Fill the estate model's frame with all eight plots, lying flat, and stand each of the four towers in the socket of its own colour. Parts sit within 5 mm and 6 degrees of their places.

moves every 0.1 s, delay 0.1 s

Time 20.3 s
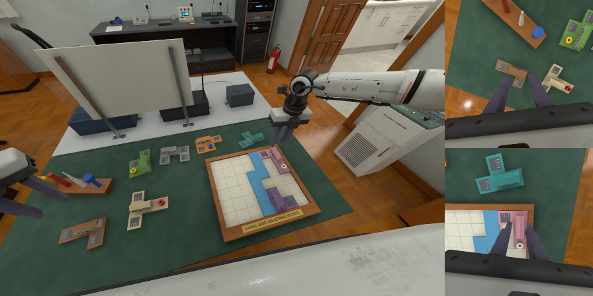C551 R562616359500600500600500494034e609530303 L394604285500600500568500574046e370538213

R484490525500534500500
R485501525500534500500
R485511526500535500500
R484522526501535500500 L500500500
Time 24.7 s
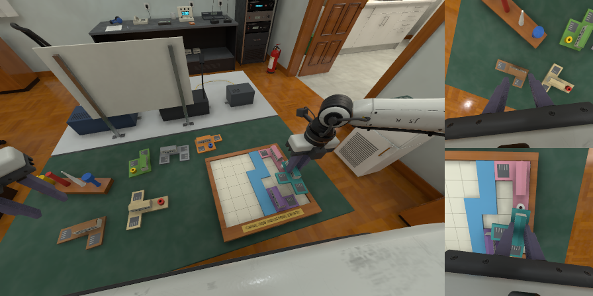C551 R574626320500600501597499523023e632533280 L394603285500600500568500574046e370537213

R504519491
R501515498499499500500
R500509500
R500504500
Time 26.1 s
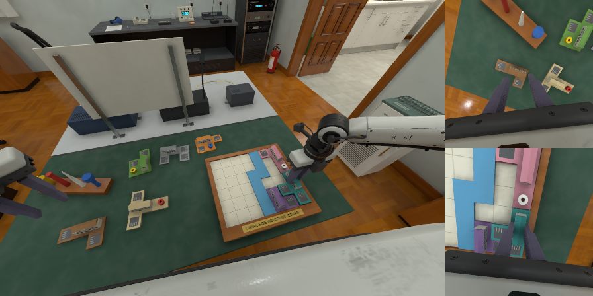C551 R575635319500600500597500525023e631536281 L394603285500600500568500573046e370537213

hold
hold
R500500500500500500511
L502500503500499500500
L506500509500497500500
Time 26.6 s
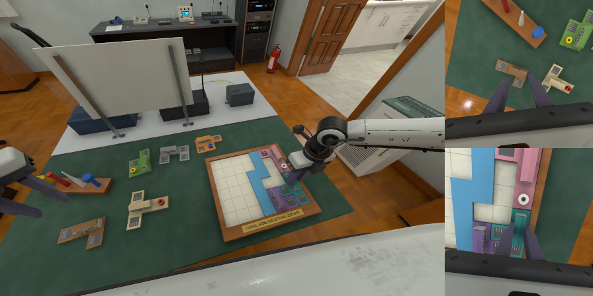C551 R575635319500600500597500525023e631536281 L394603285500600500568500574046e370538214

L514500521500492500500
R500499500 L522500533500488500500e501499543
R501495501 L529500543500485500500e504497554
R501489500 L532500548500483500500
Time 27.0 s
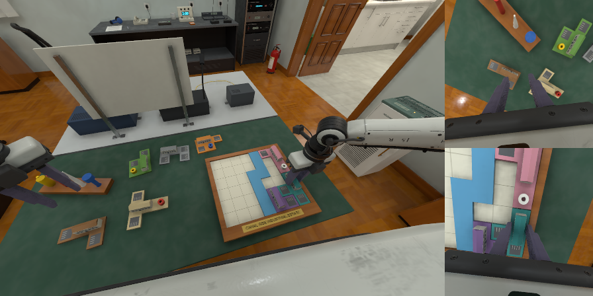C551 R575635319501600500597499525034e631536281 L401604296500600500557500582046e371538231

R500477500 L533500549500483500500
R501465500500501500500 L533501549501483500500
R507459500500507500500 L533506549501482500500
R515458500500514500500 L534512550501482500500
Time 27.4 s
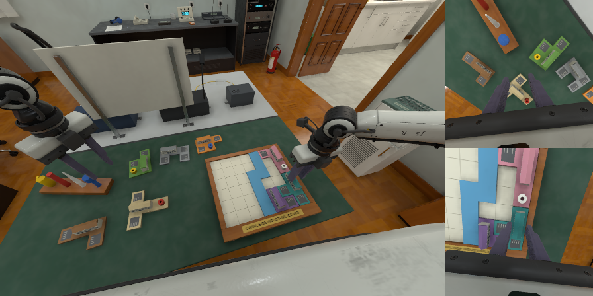C551 R576621319500600501598500521034e635533276 L418605321500600499529501596046e380539256

R526460500499523500500 L534521550501482500500
R534463500499530500500 L533530550501482500500
R535474501500532500500 L533536550501483500500
R531486501500529500500 L532536550502483500500
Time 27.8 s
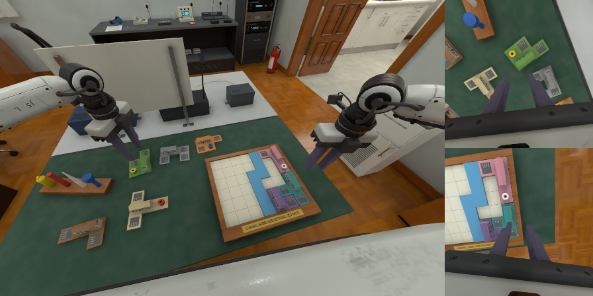C551 R589605319500600501598500480034e640535263 L433617343500600498502502600046e398544277

R522495501499520500500 L529535545502484501500
R512499500499510499500 L525531538501487501500
R504500500500504499500 L516522526501491500500
L507512513502496500500
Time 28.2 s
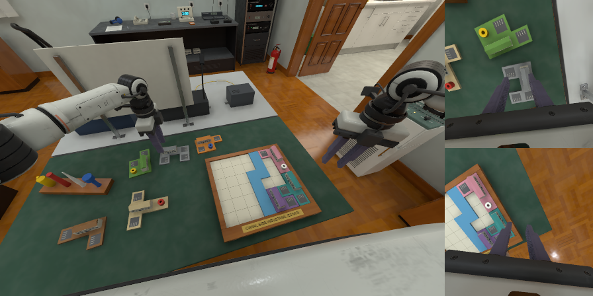C551 R596604319500600500592500461034e641536259 L443629358500600498483502599046e420551289

R500500499 L501505505502499500500
hold
hold
hold
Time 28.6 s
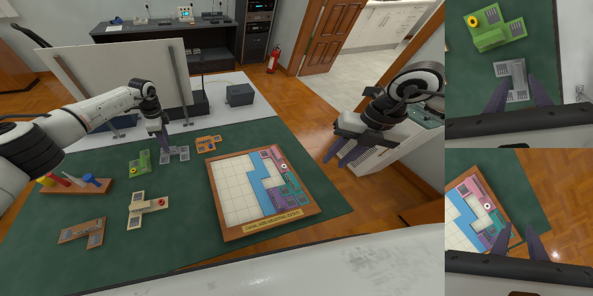C551 R596604319500600500592500461034e641536259 L444631360500600500481500598046e422551290

L500505500
L500511500
L500515501
L499515501
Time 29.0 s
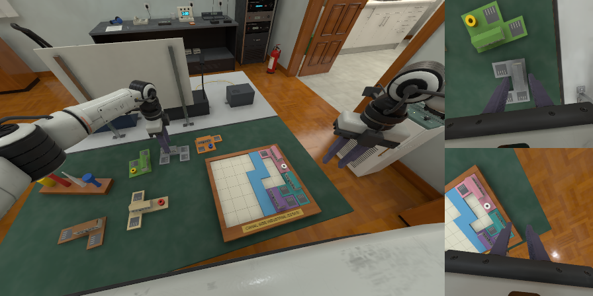C551 R596604319500600500592500461034e641536259 L444635360500600500481500598046e423553290

L500512500
L500509500501500500460
L500506500501499500460
L500504500500500500460
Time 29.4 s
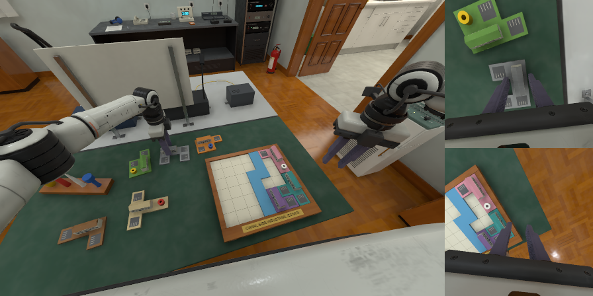C551 R596604319500600500592500461034e641536259 L444639360500600500481500598046e424555290

L500502500500500500461
hold
hold
hold
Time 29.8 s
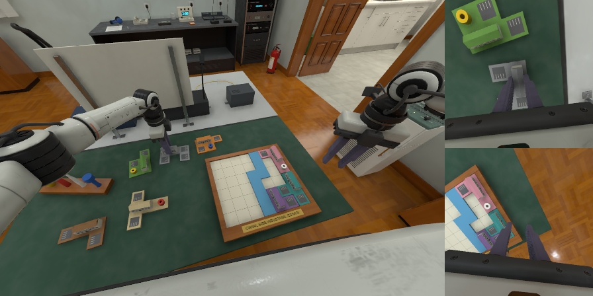C551 R596604319500600500592500461034e641536260 L444639360500600500480500598023e424556290

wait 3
L500496500
L501490499500499500500
L506478497500495500500
L515471492500489500500
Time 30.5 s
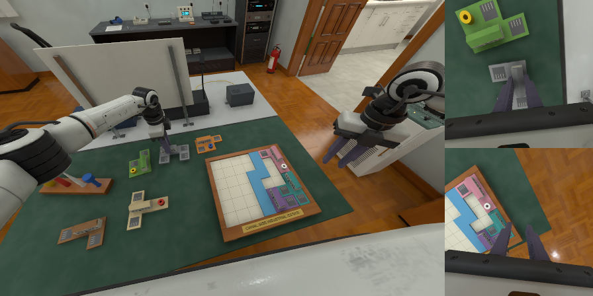C551 R596604319500600500592500461034e641536259 L446635360500600500477500597023e422553289

L527475483500480500500
L538484476499471500500
L544492472499465500500
L547497471499463499500
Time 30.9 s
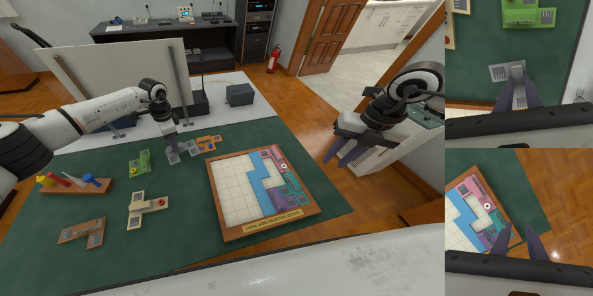C551 R596604319500600500592500461034e641536259 L461627350499600501440499580023e418550289

L548500470500462499500
L548501470500462499500e511502504
L547501470499462500500
L548500471499462500500
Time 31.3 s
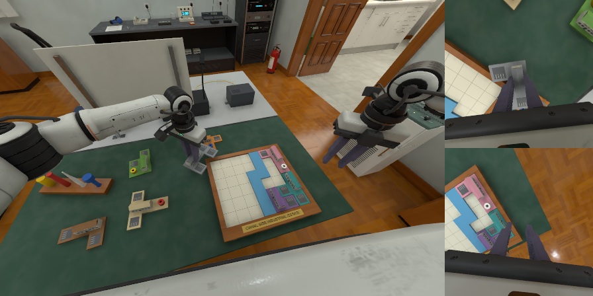C551 R596604319500600500592500461034e641536260 L482627337499600500406499534023e423551290

L547500471500463499500
L544500472500465499500
L535503478500471499500
L525506485500480500500
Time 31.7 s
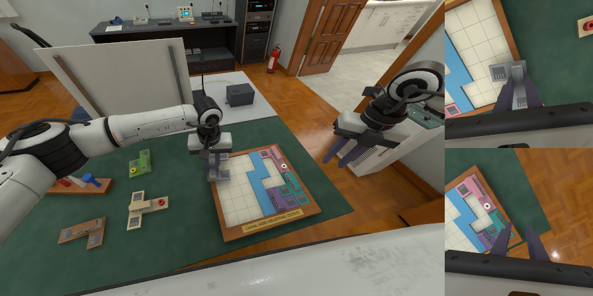C551 R596604319500600500592500461034e641536260 L502628324500600500402500480023e433555292

L513509492500489500500
L504510498
L501508500
L500504500
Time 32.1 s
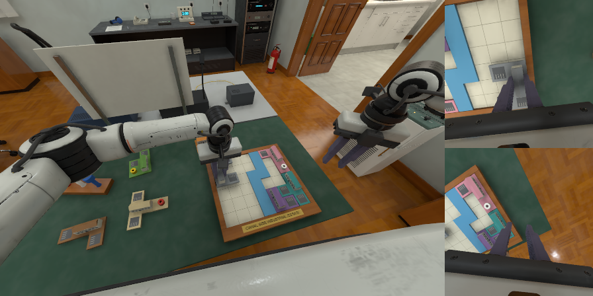C551 R596604319500600500592500461034e641536259 L504631323500600500403500474023e436557292

hold
hold
L500500500
L500501499500499500500
L500502499
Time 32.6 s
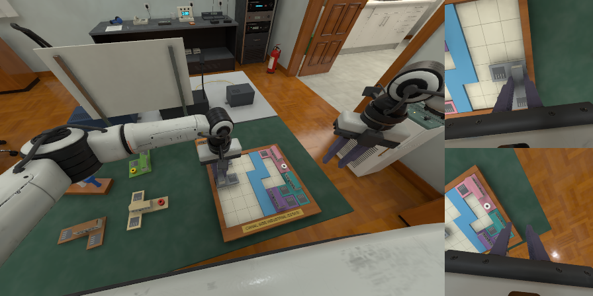C551 R596604319500600500592500461034e641536259 L504632323500600500404500473023e436557292

L500502499
L500502500
L500504500
L500505500
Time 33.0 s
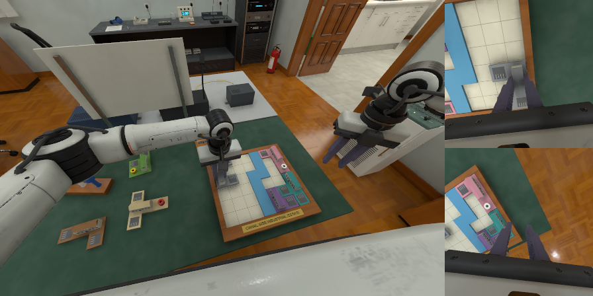C551 R596604319500600500592500461034e641536259 L504634323500600500404500473023e436558292

L499505500
L499505500
hold
hold
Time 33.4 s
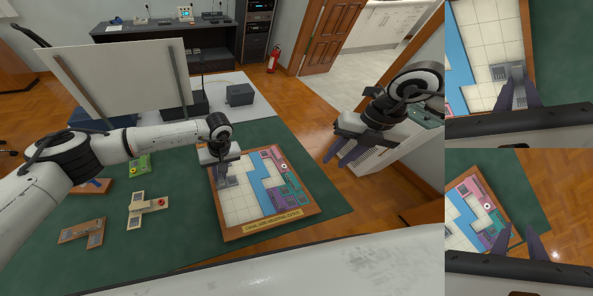C551 R596604319500600500592500461034e641536259 L504635323500600500404500473023e436559292

L500500501500500500511
hold
hold
hold
hold
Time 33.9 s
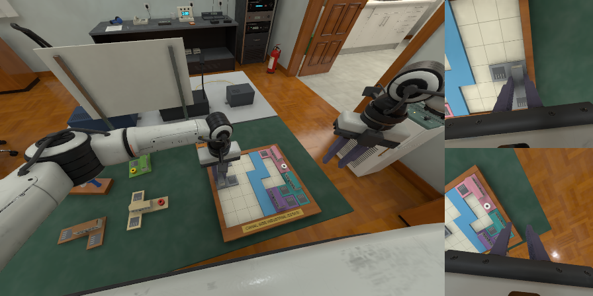C551 R596604319500600500592500461034e641536259 L504635323500600500404500473034e436559292

hold
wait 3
L500497500
L500492500
L499481499
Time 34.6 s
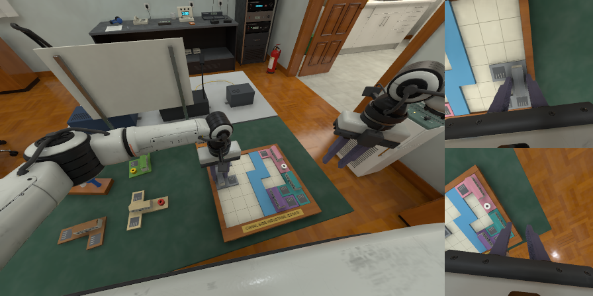C551 R596604319500600500592500461034e641536259 L504634323500600500404500473034e436558292

L498471499500499500500
L491472497500494500500
L480481492500487500512
L464491486499478500500
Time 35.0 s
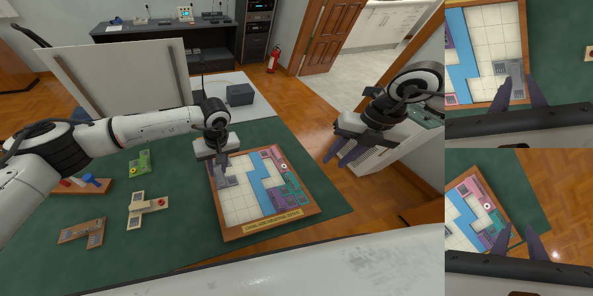C551 R596604319500600500592500461034e641536259 L497622320500600501408500460034e430553292

L452497481499470500500
L444500478499465500500
L442501477499463500500
L442501477499463500500
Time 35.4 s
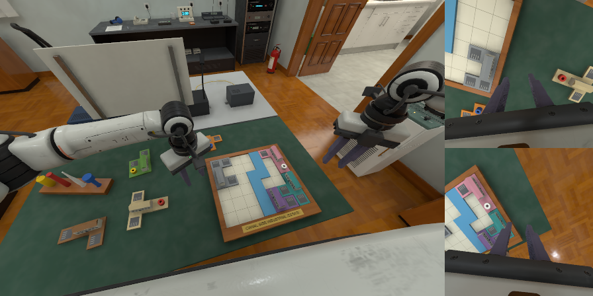C551 R596604319500600500592500461034e641536259 L473622311501600501442501419046e407554282

L441502477499463500500
L441506478499463500500
L442512478499463501500
L446516479499466501500
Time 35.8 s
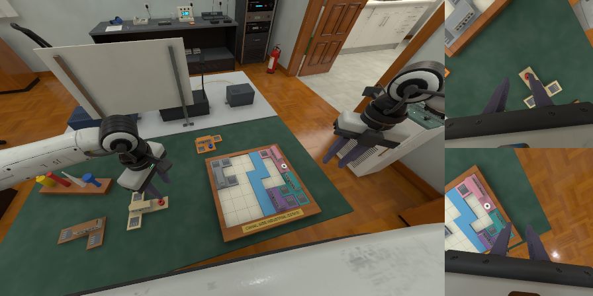C551 R596604319500600500592500461034e641536259 L450624302501600501488501401046e386555262

L452518481499470500500
L465515486499479500500e483495469
L481509493500488501500
L493503498500495501500
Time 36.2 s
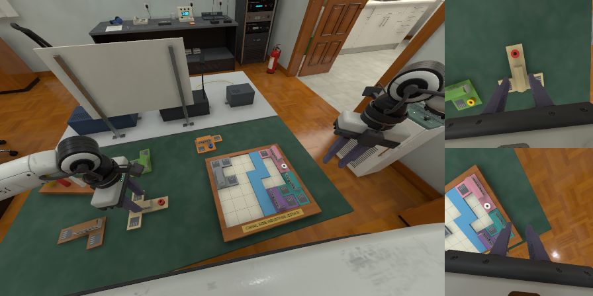C551 R596603319500600500592500461034e641536259 L434630296500600501523501403046e378554247

L498501499
hold
hold
L500505500
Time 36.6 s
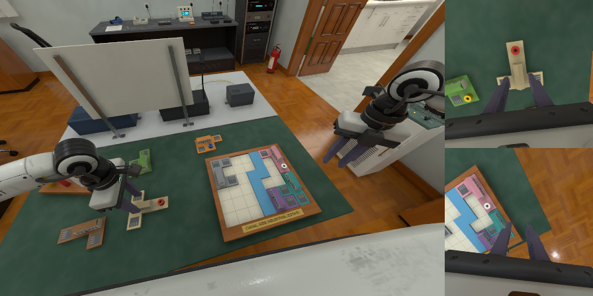C551 R596603319500600500592500461034e641536259 L434631296500600500523500403046e378554247

L500511500
L501514500
L501515500
L500512500
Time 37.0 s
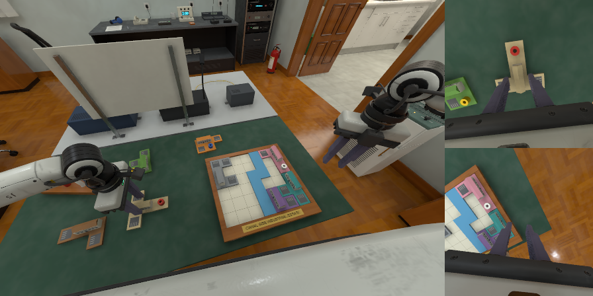C551 R596603319500600500592500461034e641536259 L434636296500600500523500403046e378556247

L499509500500500500460
L500506500500500500460
L500504500500500500460
hold
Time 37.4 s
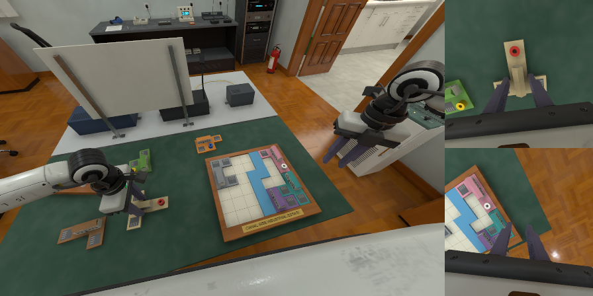C551 R596604319500600500592500461034e641536259 L434639296500600500523500403034e379557247

hold
L500500500500500500476
hold
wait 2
L500494500
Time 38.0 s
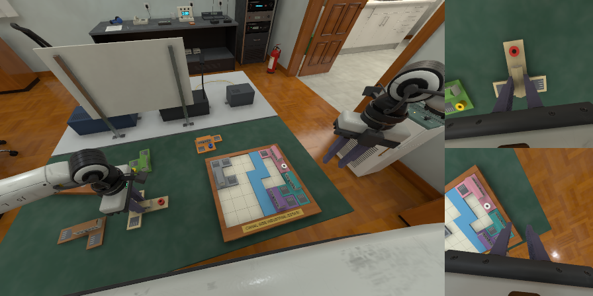C551 R596604319500600500592500461034e641536259 L434639296500600500523500403023e379557247

L501487500500501500500
L505475501500505500500
L511465503500511500500
L522468504500521500500
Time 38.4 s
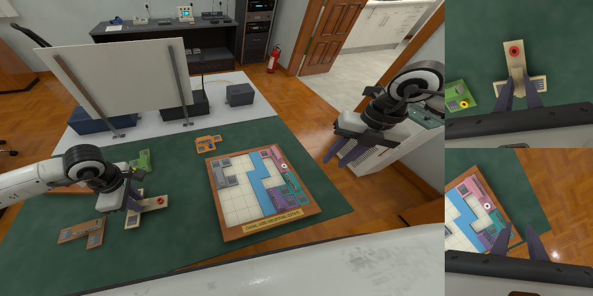C551 R596603319500600500592500461034e641536260 L437629297500600500514500401023e379554249

L531479505499530500500
L536490506499535500500e518497533
L537497507500537500500e522500533
L538499507501537500500e524504531
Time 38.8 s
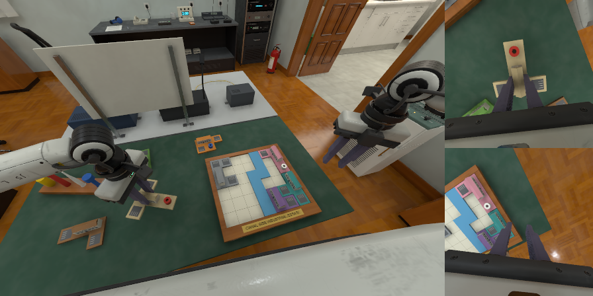C551 R596604319500600500592500461034e641536259 L451624299500600499464499407023e386554263

L538500506501537499500e525502529
L538500507500537499500
L538500506500537500500
L538499506501538500500
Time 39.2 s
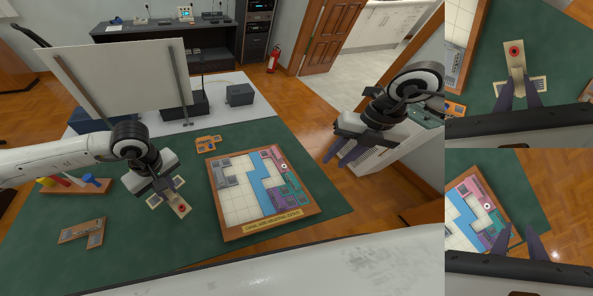C551 R596604319500600500592500461034e641536259 L469624302499600499419499442023e399554276

L537499507501538499500
L537500507500537499500
L538500506500537500500
L538500506500537500500
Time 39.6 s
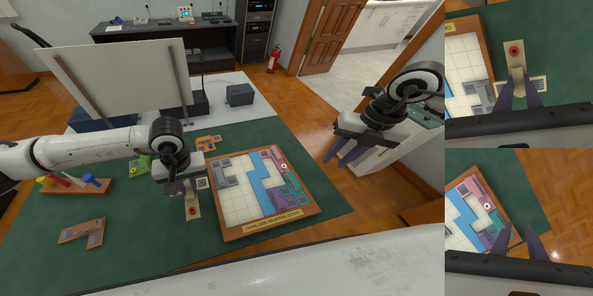C551 R596604319500600500592500461034e641536259 L485624305499600500400499496023e413554286

L538499507500537499500
L538499507500538499500
L538500506501538499500
L538500506501537499500
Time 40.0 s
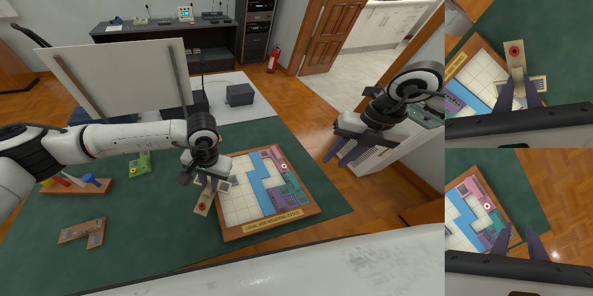C551 R596604319500600500592500461034e641536259 L502624308499600500415500552023e429553292

L538499507500537499500
L537500507500537500500
L536501506501536500500
L529506505501529499500
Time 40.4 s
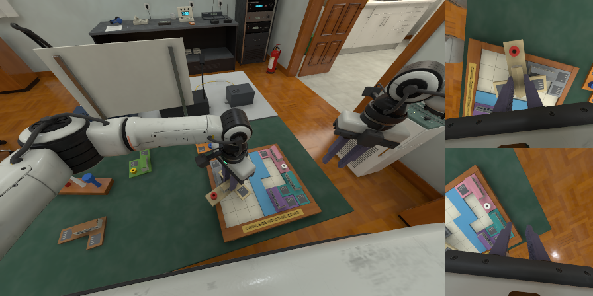C551 R596604319500600500592500461034e641536259 L517624310499600499450500587023e446551294

L520511503500520499500
L510516502500510499500
L503517501501503499500
L500513500
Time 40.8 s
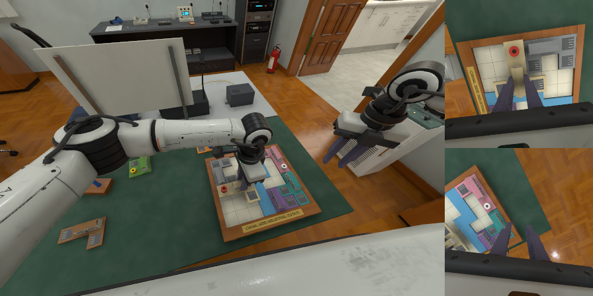C551 R596604319500600500592500461034e641536259 L524630311500600500474500596023e452554294

L500507499500500500500
L500503500
hold
hold
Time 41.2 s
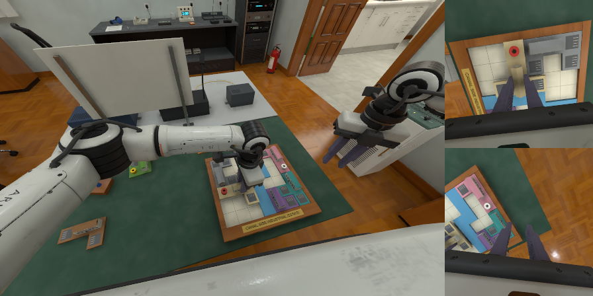C551 R596604319500600500592500461034e641536259 L524632311500600500474500596023e452555294

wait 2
L500500499
L501501499
L501503499500501500500
L500504500
